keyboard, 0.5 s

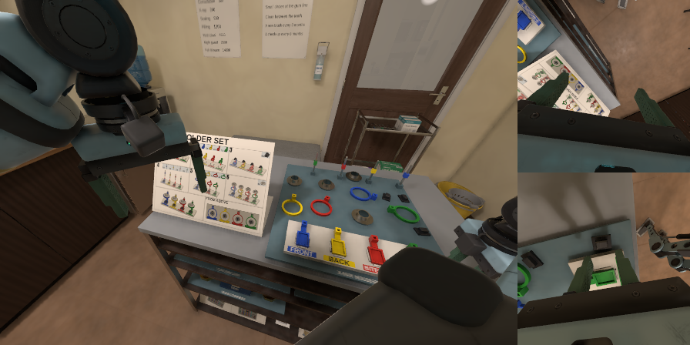R 475 431 194, -1 100 0, -27 -1 -96, 38. L -154 196 206, 0 100 0, -89 0 -45, 110. Base. Camera 1357, 0 59 81, 100 0 0

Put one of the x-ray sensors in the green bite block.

R> d13 f4 s5 e3
